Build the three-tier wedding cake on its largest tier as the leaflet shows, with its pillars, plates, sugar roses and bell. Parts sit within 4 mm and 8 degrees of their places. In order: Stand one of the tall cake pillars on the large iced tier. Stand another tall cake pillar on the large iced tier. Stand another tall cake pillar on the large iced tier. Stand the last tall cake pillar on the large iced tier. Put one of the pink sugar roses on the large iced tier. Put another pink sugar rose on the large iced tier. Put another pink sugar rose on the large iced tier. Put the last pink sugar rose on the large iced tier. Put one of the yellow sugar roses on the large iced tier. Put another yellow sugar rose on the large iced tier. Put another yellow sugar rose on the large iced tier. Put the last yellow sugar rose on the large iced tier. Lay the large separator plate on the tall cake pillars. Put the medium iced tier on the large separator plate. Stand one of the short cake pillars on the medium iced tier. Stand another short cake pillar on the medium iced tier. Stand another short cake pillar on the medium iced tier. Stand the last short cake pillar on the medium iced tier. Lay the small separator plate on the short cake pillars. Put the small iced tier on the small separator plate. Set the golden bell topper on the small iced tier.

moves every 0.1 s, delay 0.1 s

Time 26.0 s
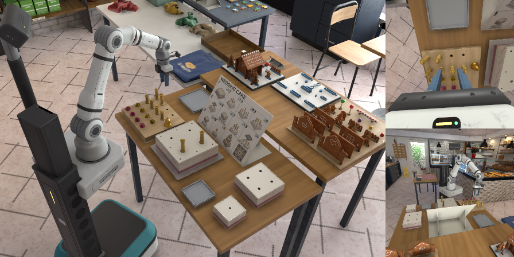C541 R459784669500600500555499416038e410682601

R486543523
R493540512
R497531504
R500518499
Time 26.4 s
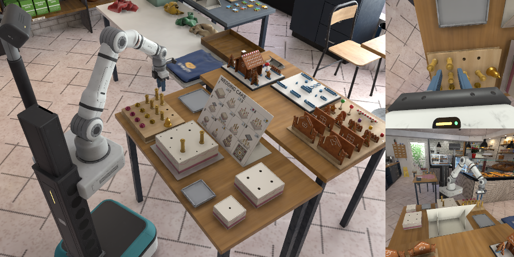C541 R454800678500600500555500416038e412688612

R500508499
hold
R500501500
hold
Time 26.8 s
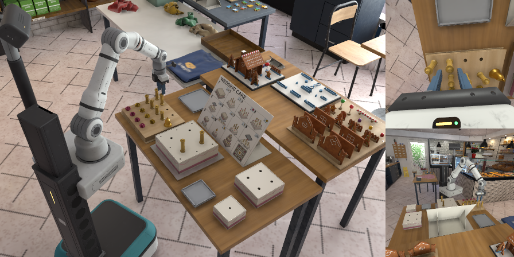C541 R454804678500600500555500416038e414690614

hold
R500504500
R500510499
R500519499
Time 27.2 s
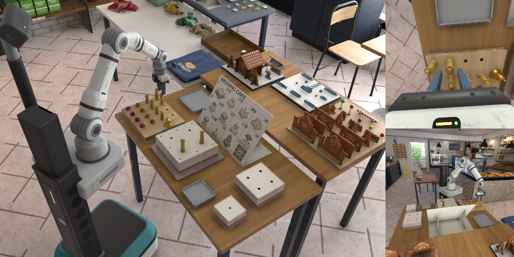C541 R454805678500600500555500416038e414690614

R500526499
R500530500
R500529500
R499522500
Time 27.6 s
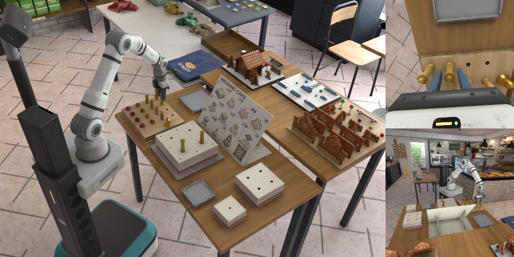C541 R454816677500600500555500416038e416695618

R499514500
R500507500
hold
hold
